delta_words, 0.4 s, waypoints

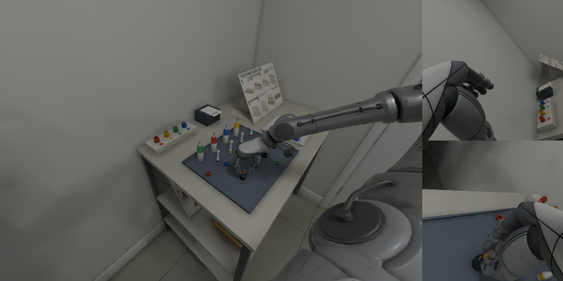R 129 495 458, -4 100 -1, -100 -4 9, 13, tips 16 35 134, 25 64 135, 7 66 135, -11 43 71. L -461 180 223, 21 75 62, -29 66 -70, 104, tips 9 10 133, 25 -112 135, 6 -113 135, -11 -113 131. Base. Head -32 37. Camera 549, 0 61 80, 100 0 0

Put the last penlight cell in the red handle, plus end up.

R up 3 close 6t500502500i500497500m500493500r500500499 L right 0t500500500i500500500m500500500 B500500500 E500500
